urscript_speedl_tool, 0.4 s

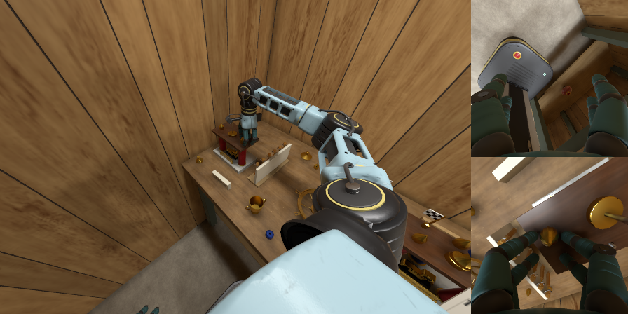R 50 442 551, 0 100 0, -24 0 97, 30, tips 19 -23 131, 19 23 131, -19 23 131, -19 -24 131. L -254 665 -57, 21 92 33, 4 -34 94, 112, tips 19 66 131, 19 -66 131, -19 -66 131, -19 66 131. Base. Head -42 45. Camera 1374, 0 71 71, 100 0 0

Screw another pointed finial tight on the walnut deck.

speedl(in_tool([0.000, 0.000, 0.000, 0.01, 0.00, -0.06]), a=5) # right
rq_move(185) # right
set_thumb([0.000, 0.000, 0.000]) # right
set_index([0.000, 0.000, 0.000]) # right
set_middle([0.000, 0.000, 0.000]) # right
set_ring([0.000, 0.000, 0.000]) # right
speedl(in_tool([0.000, 0.000, 0.000, 0.00, 0.00, 0.00]), a=5) # left
rq_move(0) # left
set_thumb([0.000, 0.000, 0.000]) # left
set_index([0.000, 0.000, 0.000]) # left
set_middle([0.000, 0.000, 0.000]) # left
set_ring([0.000, 0.000, 0.000]) # left
set_base([0.000, 0.000, 0.000])
set_head([0.00, 0.00])
